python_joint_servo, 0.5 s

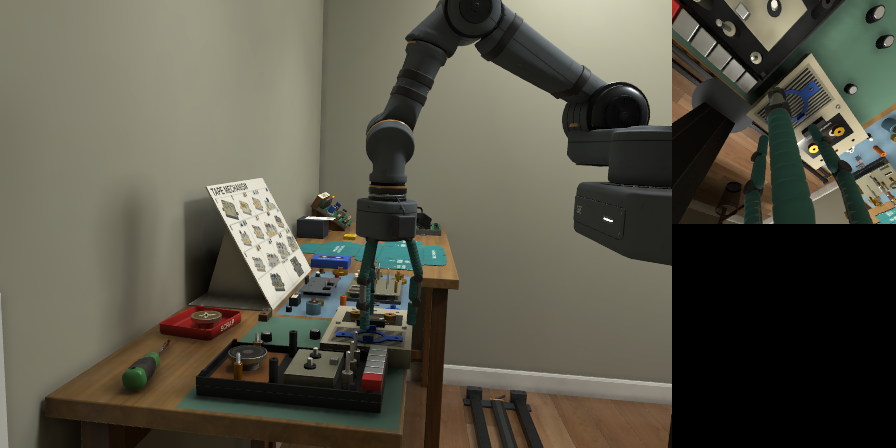R joints 77 -89 50 109 -6 24 -84, 449 -74 73, 0 0 -100, 100 0 0, 84. Torso joints 840. Base. Camera 399 845 350, 14 -98 -13, -99 -15 3
arm.servo_j([1.336, -1.554, 0.880, 1.897, -0.099, 0.417, -1.463])
arm.gripper.move(0.084)
torso.move(0.840)
base.move(0.000, 0.000, 0.000)

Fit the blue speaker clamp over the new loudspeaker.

arm.servo_j([1.341, -1.563, 0.949, 1.889, -0.078, 0.345, -1.450])
